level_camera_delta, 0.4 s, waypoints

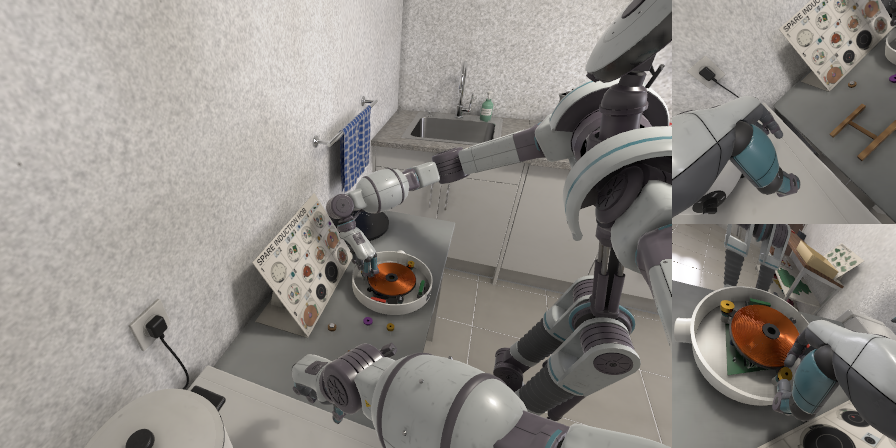R 62 874 986, -1 100 1, 53 2 -85, 12, tips 24 35 133, 26 81 135, 9 54 93. L -66 747 433, -1 100 0, 77 1 -63, 50, tips 21 -10 153, 21 -106 155, 8 -54 93. Base. Camera 1702, -2 56 83, 100 4 0

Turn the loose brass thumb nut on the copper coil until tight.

R500502500500506500497t500501500i500496500m500500499 L499501500500500500499t500500500i500500500m500500499 B500500500
